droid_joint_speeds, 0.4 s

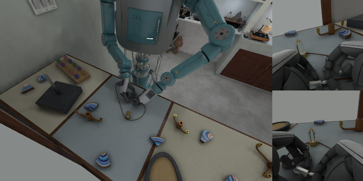R joints 14 4 -41 88 -18 -41 93, 488 37 818, 29 67 -68, 92 -40 -1, 0, tips 18 37 106, 19 53 108, 6 45 63. L joints 79 30 -121 85 5 -9 125, 490 52 821, -16 -52 -84, -96 29 1, 8, tips 17 -31 106, 18 -62 108, 6 -45 64. Torso joints 354. Base. Camera 895 113 1415, -63 -10 -77, -23 97 6

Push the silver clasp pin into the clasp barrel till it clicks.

[0.00, 0.00, 0.00, 0.00, 0.00, 0.00, 0.00, 1.00, 0.000, 0.000, 0.000, 0.000, 0.000, 0.000, 0.000, 0.000, 0.000, 0.00, 0.00, -0.01, -0.01, -0.01, 0.02, -0.02, 0.89, 0.002, -0.004, -0.002, 0.000, 0.005, -0.001, 0.000, 0.001, 0.016, 0.000, 0.000, 0.000, 0.000]
